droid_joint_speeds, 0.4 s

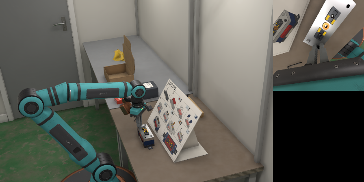R joints -20 -35 135 0 80 -133, 288 82 76, 0 0 -100, -46 -89 0, 9. Base. Camera 360 -1512 1108, -4 89 -46, 100 1 -6

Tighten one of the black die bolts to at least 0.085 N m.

[0.00, 0.00, 0.00, 0.00, 0.00, 0.50, 1.00, 0.000, 0.000, 0.000]
